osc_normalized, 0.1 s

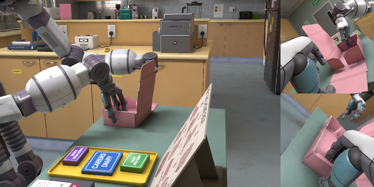R 547 -59 827, 21 -4 -98, 22 98 1, 41, tips 22 26 153, 29 85 155, 6 89 154. L 640 263 848, 7 -57 -82, -10 81 -58, 38, tips 22 -18 144, 22 -99 145, 9 -54 93. Base. Camera 820 -1329 1269, -13 96 -26, 99 13 -2

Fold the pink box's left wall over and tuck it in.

[0.000, 0.000, 0.000, 0.000, 0.000, 0.000, 0.45, 0.000, 0.008, 0.000, 0.000, -0.010, 0.000, 0.000, -0.010, 0.000, 0.000, 0.002, -0.009, 0.000, 0.000, 0.000, 0.36, 0.000, 0.000, 0.000, 0.000, 0.000, 0.000, 0.000, 0.000, 0.000, 0.000, 0.000, 0.000]
